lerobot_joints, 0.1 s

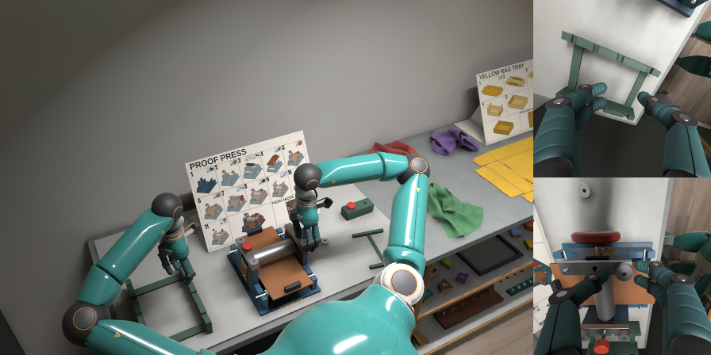R joints 140 79 -82 123 -59 94 79, 387 -173 165, 1 -1 -100, -100 8 -1, 34, tips 0 -26 145, 12 25 147, -12 24 146. L joints 129 74 -70 107 -65 103 -102, 454 184 182, -1 -1 -100, -98 -20 1, 42, tips 0 30 146, 12 -29 146, -12 -29 146. Torso joints 376. Base. Camera -372 443 1177, 65 -42 -63, -54 -84 0
{"right_j1.pos": 140.5, "right_j2.pos": 79.2, "right_j3.pos": -81.6, "right_j4.pos": 122.6, "right_j5.pos": -59.3, "right_j6.pos": 93.6, "right_j7.pos": 79.0, "right_grip.pos": 27, "right_thumb_x.pos": 0.0, "right_thumb_y.pos": -26.4, "right_thumb_z.pos": 145.3, "right_index_x.pos": 11.5, "right_index_y.pos": 24.9, "right_index_z.pos": 146.5, "right_middle_x.pos": -11.5, "right_middle_y.pos": 24.5, "right_middle_z.pos": 146.3, "left_j1.pos": 128.9, "left_j2.pos": 73.8, "left_j3.pos": -69.5, "left_j4.pos": 106.6, "left_j5.pos": -64.9, "left_j6.pos": 103.3, "left_j7.pos": -102.3, "left_grip.pos": 33, "left_thumb_x.pos": 0.0, "left_thumb_y.pos": 30.2, "left_thumb_z.pos": 145.8, "left_index_x.pos": 11.5, "left_index_y.pos": -28.6, "left_index_z.pos": 146.2, "left_middle_x.pos": -11.5, "left_middle_y.pos": -29.2, "left_middle_z.pos": 146.1, "t1.pos": 376.5, "forward.pos": 0.0, "left.pos": 0.0, "turn_left.pos": 0.0}

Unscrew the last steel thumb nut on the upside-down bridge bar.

{"right_j1.pos": 143.0, "right_j2.pos": 79.7, "right_j3.pos": -85.0, "right_j4.pos": 122.8, "right_j5.pos": -58.7, "right_j6.pos": 92.2, "right_j7.pos": 107.0, "right_grip.pos": 27, "right_thumb_x.pos": 0.0, "right_thumb_y.pos": -26.5, "right_thumb_z.pos": 145.3, "right_index_x.pos": 11.5, "right_index_y.pos": 25.4, "right_index_z.pos": 146.5, "right_middle_x.pos": -11.5, "right_middle_y.pos": 24.4, "right_middle_z.pos": 146.2, "left_j1.pos": 128.8, "left_j2.pos": 73.8, "left_j3.pos": -69.6, "left_j4.pos": 106.7, "left_j5.pos": -64.9, "left_j6.pos": 103.2, "left_j7.pos": -102.3, "left_grip.pos": 33, "left_thumb_x.pos": 0.0, "left_thumb_y.pos": 30.2, "left_thumb_z.pos": 145.8, "left_index_x.pos": 11.5, "left_index_y.pos": -28.6, "left_index_z.pos": 146.2, "left_middle_x.pos": -11.5, "left_middle_y.pos": -29.1, "left_middle_z.pos": 146.1, "t1.pos": 376.5, "forward.pos": 0.0, "left.pos": 0.0, "turn_left.pos": 0.0}
